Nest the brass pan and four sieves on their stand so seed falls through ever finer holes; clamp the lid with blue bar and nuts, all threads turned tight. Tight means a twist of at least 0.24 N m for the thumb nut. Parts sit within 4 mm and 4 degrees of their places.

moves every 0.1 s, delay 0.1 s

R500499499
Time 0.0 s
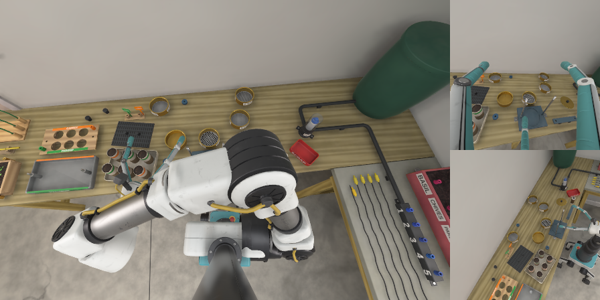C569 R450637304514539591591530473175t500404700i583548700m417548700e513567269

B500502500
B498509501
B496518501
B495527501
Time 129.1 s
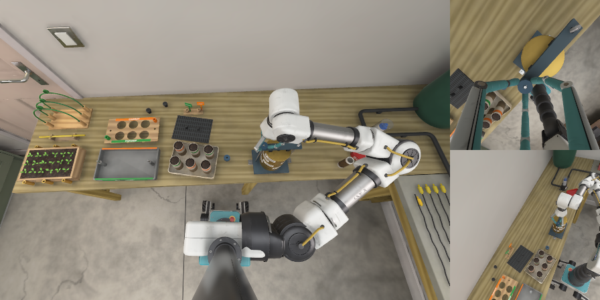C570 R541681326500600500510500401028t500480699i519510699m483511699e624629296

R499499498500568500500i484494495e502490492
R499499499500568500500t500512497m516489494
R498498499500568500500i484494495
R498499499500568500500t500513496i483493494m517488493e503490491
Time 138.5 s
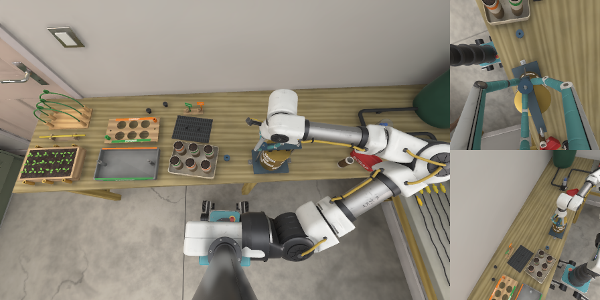C570 R541681326500600500572499570028t500481699i517511699m482510699e622608286

R499497499500492500500t500499500i501501500m499501500
R499487499t500499500i502501500m499501500
R497475499500497500500t500499500i502501500m499502500
R487463500500498500500t500495500i505502500m496503500
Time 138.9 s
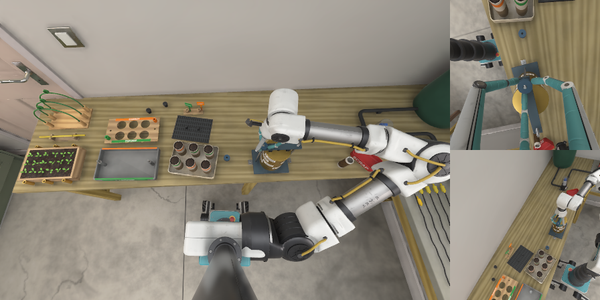C570 R541680326500600500566500575033t500478699i519512699m479511700e623609286

R475460501t500492500i506503500m495503500
R457475504e469474518
R445496506500499500500i503501500e461476527
R439517506500498500500m499501500
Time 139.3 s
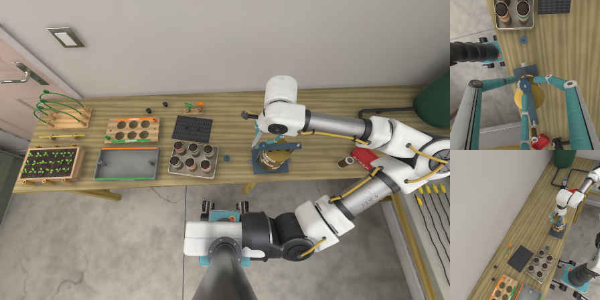C570 R534669327500600500565500576046t500471699i525515699m475514700e616602288

R441530506
R449541504
R457549504500499501500
R467556503500498501500e474515530
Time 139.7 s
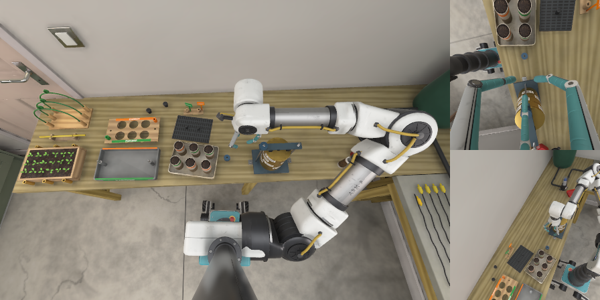C570 R515677329501600500564499577048t500470699i526515699m474515700e601597301

R474561502
R482564501
R486565500501499501500
R491566499501498501500
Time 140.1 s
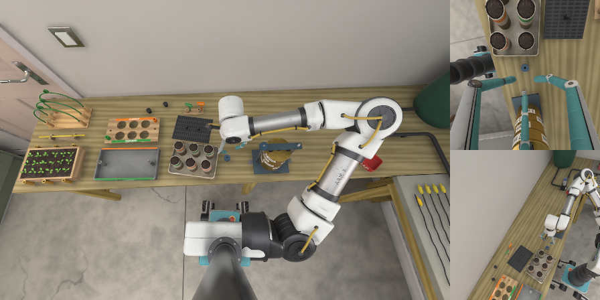C570 R505698330501600500562500578048t500470699i526515699m474515700e591603312

R494564499e491530521
R497557498
R499546499
R499528499
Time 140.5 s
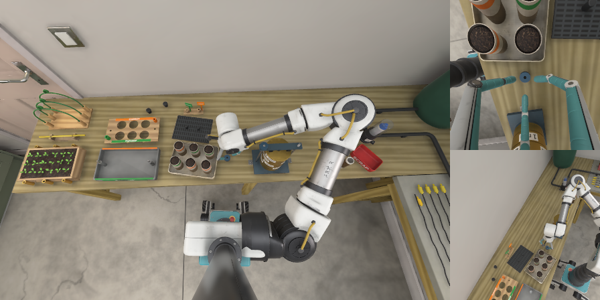C570 R503720330500600500561500579048t500470699i526515699m474515700e587613320

R499513499
hold
hold
hold
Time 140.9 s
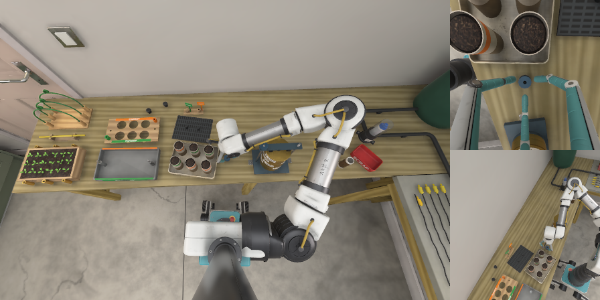C570 R503728331500600500561500579048t500470699i526515699m474515700e586617322

R500507499
R500515499
R499520499
R499518500
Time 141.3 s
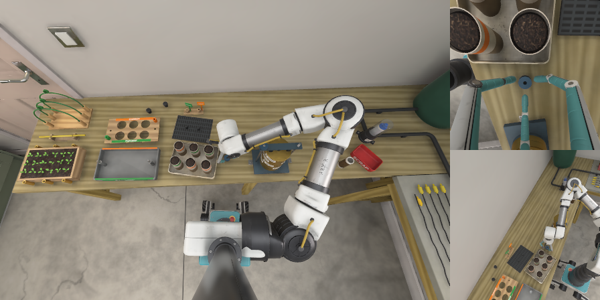C570 R503730330500600500561500579048t500470699i526515699m474515700e586619323

R499512499
hold
hold
hold
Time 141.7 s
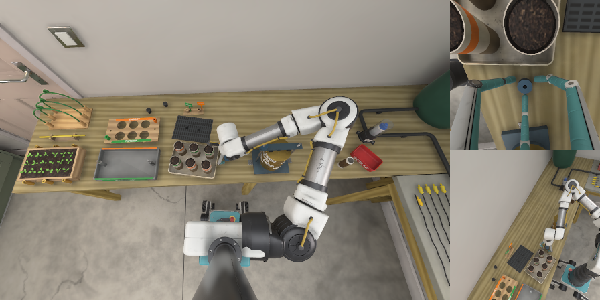C570 R503735330500600500561500579048t500470699i526515699m474515700e585622324

Rt500502500i498499500m503498500
Rt500508500i493496500m507496500
Rt500511500i490494500m510494500
Rt500504500i494497499m505497499
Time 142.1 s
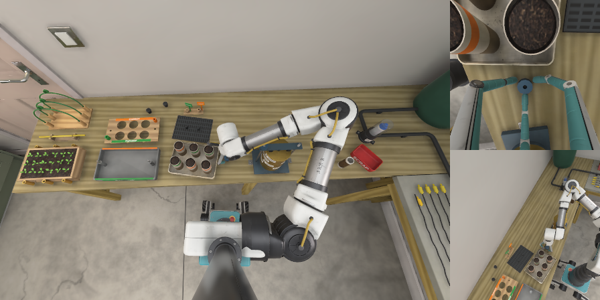C570 R503735330500600500561500579037t500476699i522512699m479512700e585622324

Ri499500500m501499500
Rt500504499i494497498m506496498
Rt500511497i488493496m513493496
Rt500515496i482490494m518490494
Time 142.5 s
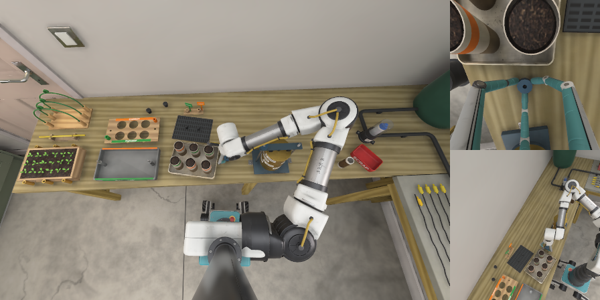C570 R503735330500600500561500579030t500478699i518510699m482510699e585622324

R499497499
R499485499t500513496
R499470499i484489494
R498452499e507471485
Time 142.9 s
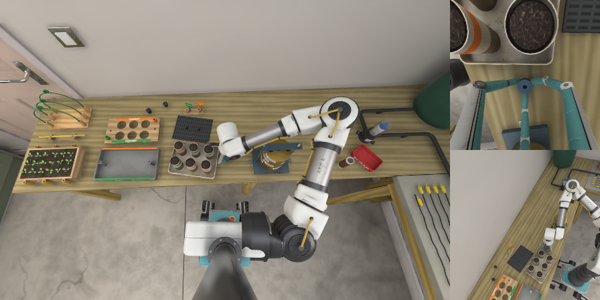C570 R503733330500600500561500579028t500480699i517511699m483510699e586621324

R499441498e508466481
R499434499e510464478
R499433499499499499500
R501434499499493499500
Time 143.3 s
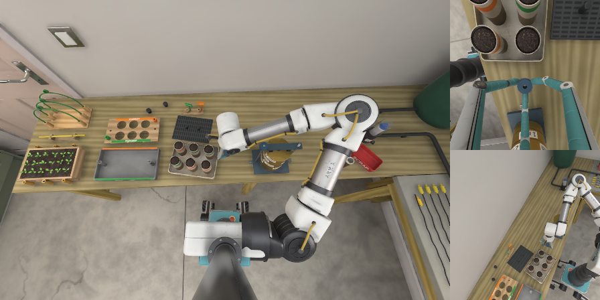C570 R503713331500600501561500579028t500480699i517511699m483510699e588610318

R503437498499487499500
R509440498500481500500
R517443498500479500500
R527448498500477500500e529494476
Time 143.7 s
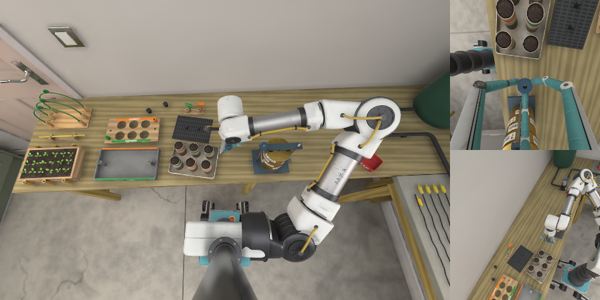C570 R506691330500600500548500588028t500480699i517510699m483510699e592602311

R535453498500477499500e534498474
R542460497500477499500e538504473
R548467496500477499500m517489493e541511472
R553475496499477499500e543517471
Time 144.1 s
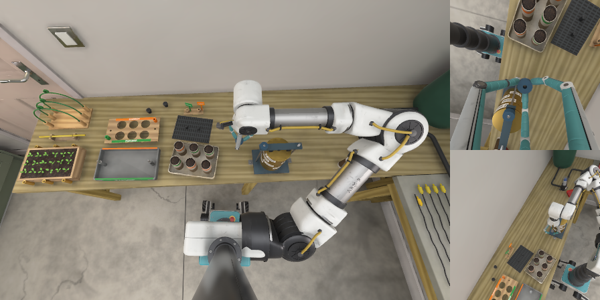C570 R518676330500600501522499598028t500480699i517510699m483510699e603601302

R555481497499477499500e543521470
R557486497499477499500e542524469
R557489497500477499500
R558492496500477499500
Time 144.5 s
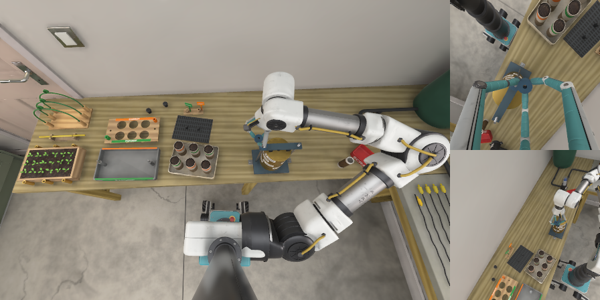C570 R537669329499600500494500600028t500480699i517510699m483510699e618607292

R558494496500477499500
R558496497500477499500
R558498497500477499500
R557501497500477499500m516489494e526529464
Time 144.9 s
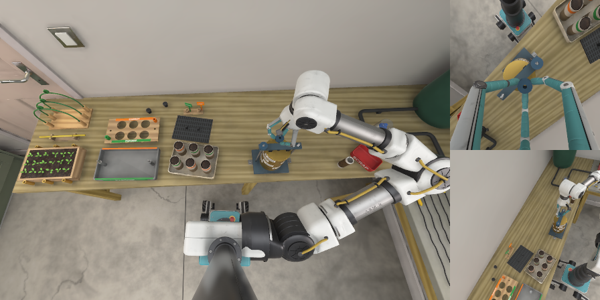C570 R558668328499600500467500595028t500480699i517510699m483510699e630618281

R555506496500478499500
R544512497500480499500
R531517497500480499500
R516514499500468499500
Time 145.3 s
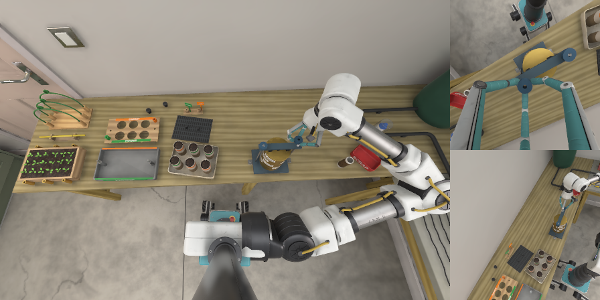C569 R576671328499600500444500583028t500480699i517510699m483510699e637628269

R506507499500452499500
R500501499501440499500
R498499499500435499500e501503499
R498498499500434499500
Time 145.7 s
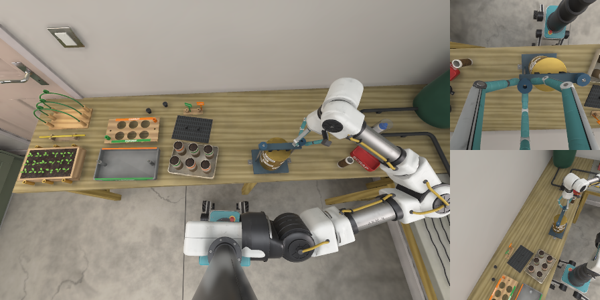C570 R579674327500600500409500541028t500480699i517510699m483510699e639632267

R498498499500433499500
R498499499500433500500
R499499499500433500500
R499499498500434500500e502504496
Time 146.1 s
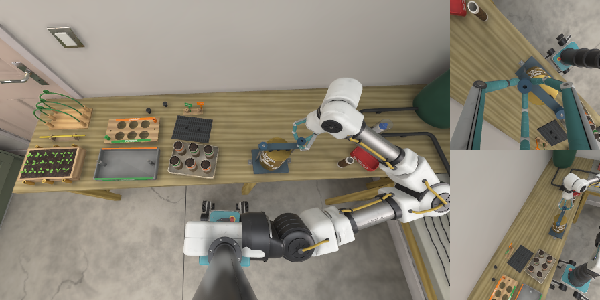C570 R579674327500600500407500463028t500480699i517510699m483510699e639633268

R499498499500434500500
R499498498500434500500
R499499499500433500500
R499499499500433500500
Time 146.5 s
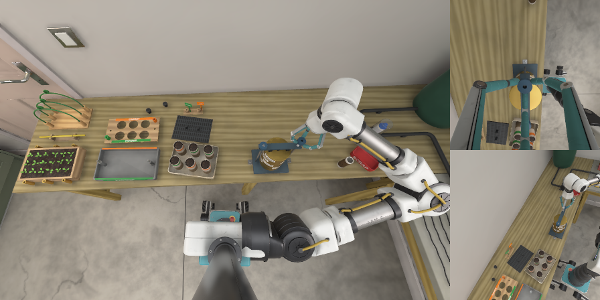C570 R579674327500600500461500408028t500480699i517510699m483510699e639634268

R498499499500434500500e501503498
R498498499500434500500
R498498499500437500500
R499498499500455500500
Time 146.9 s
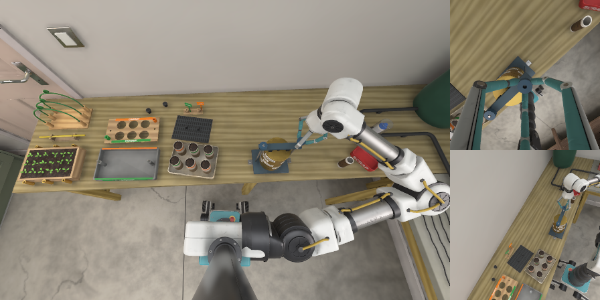C570 R579674327500600500538500408028t500480699i517510699m483510699e639634269

R499499499
hold
hold
hold
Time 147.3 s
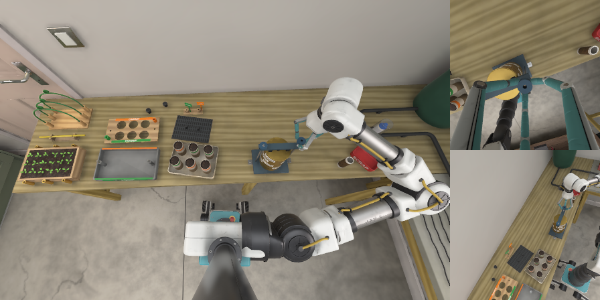C570 R579674327500600500563500423028t500480699i517510699m483510699e639635269

R499501498
R499504498
R499507498
R499508498
R498509498
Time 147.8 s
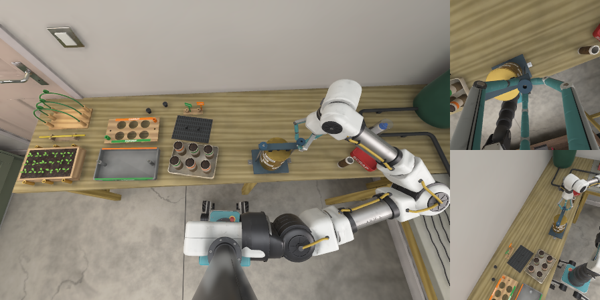C570 R579676327500600500563500423028t500480699i517510699m483510699e639636268

R498509499
R498509499i485488494m515488494
R499509499
R499506499501499500500
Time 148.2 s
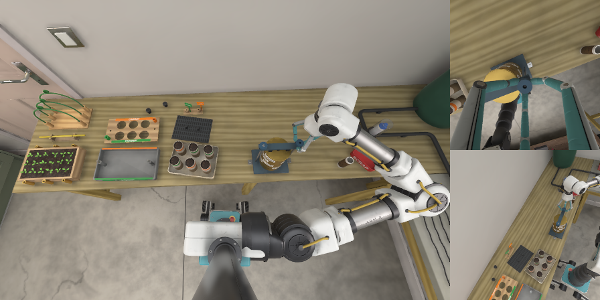C570 R579679327500600500563500423028t500479699i517510699m483510699e640637268

hold
hold
hold
R499501499500523500500t500515496i482487493m518488493
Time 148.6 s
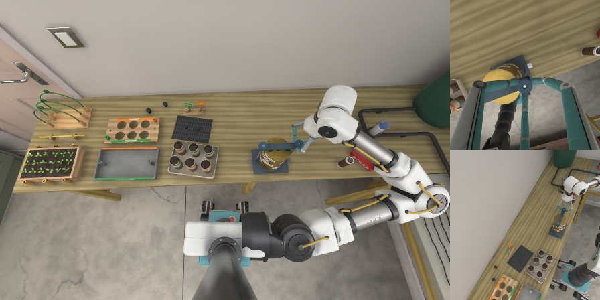C569 R579680327500600501564500423028t500480699i517510699m482510699e640638267

R499501499500546500500m519487493e501499495
R499501499500563500500t500516495
R499501499500567500500
R499501499500568500500
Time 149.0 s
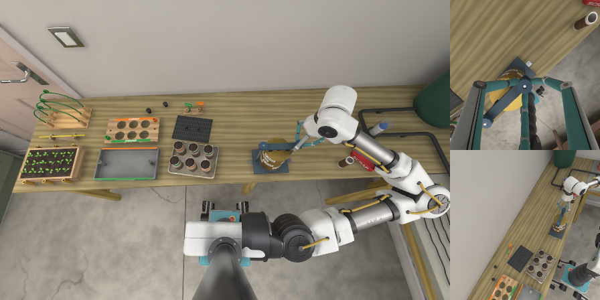C569 R579680327500600501518501402028t500480699i517510699m483510699e640637267

R499501499500569500500
R499500499500569500500e501497495
R499500499500569500500
R500500499500569501500
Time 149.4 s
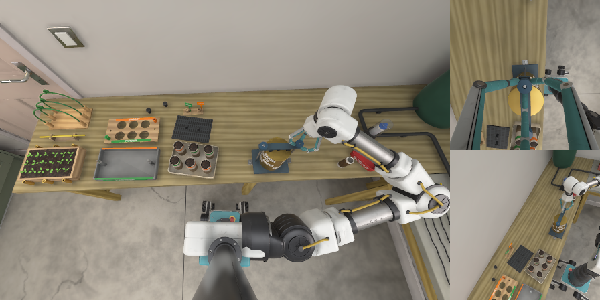C570 R579680327500600501442501419028t500480699i517510699m483510699e640637267

R500501499500569501500
R500500499500569501500
R499500499500569500500
R499500499499569500500e501498496
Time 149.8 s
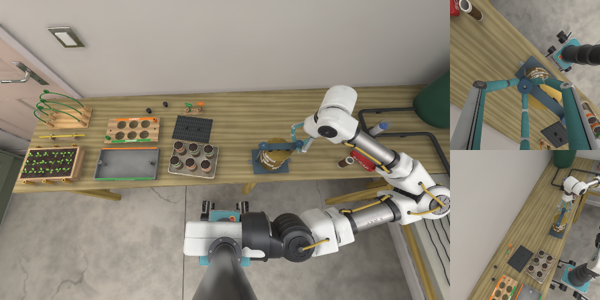C569 R579680328500600501401500487028t500480699i517510699m483510699e641636266

R499500498500569500500
R499500498500569500500
R499500498500569500500
R499500498500569500500e501499496
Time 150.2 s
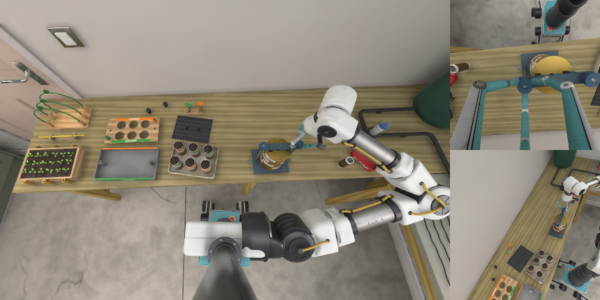C570 R579680327500600501422500563028t500480698i517510699m483510699e640635266

R499500498500568501500
R499500498500568500500
R499500498500568500500
R498500499500569500500t500515496i481487493m519485492e501499496
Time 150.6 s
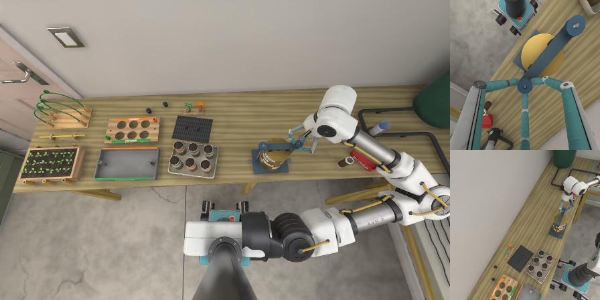C570 R579680328500600500492500600027t500480698i517510699m483510699e640634266

R498500499500569500500
R498500498500569501500
R498500499500568500500
R498500499500568500500e502499494
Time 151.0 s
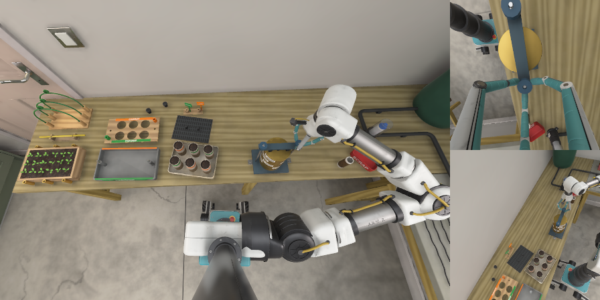C570 R579680328500600500568500574027t500480699i517510699m483510699e640633265

R498500499500568500500
R498500499501568500500
R498500499501565500500
R498500499500546500500
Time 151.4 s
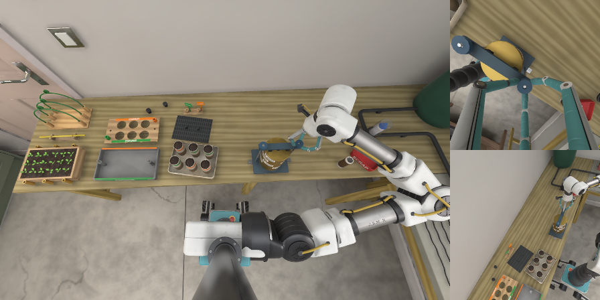C569 R579680328500600500600500502027t500480699i517510699m482510699e640632265

R498500499500525500500
hold
hold
hold
